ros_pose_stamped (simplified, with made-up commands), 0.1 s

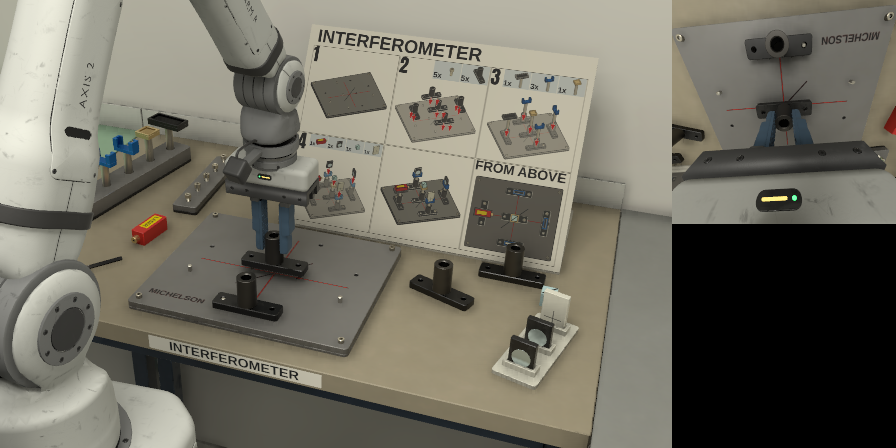R 463 -103 65, 1 0 -100, 7 100 0, 23. Base. Camera -489 -426 670, 84 21 -50, 25 -97 1
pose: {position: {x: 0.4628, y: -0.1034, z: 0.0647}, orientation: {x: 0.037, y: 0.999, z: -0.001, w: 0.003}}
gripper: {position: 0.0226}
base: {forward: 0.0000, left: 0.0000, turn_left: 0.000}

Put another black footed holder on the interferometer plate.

pose: {position: {x: 0.4629, y: -0.1035, z: 0.0579}, orientation: {x: 0.036, y: 0.999, z: -0.002, w: 0.003}}
gripper: {position: 0.0145}
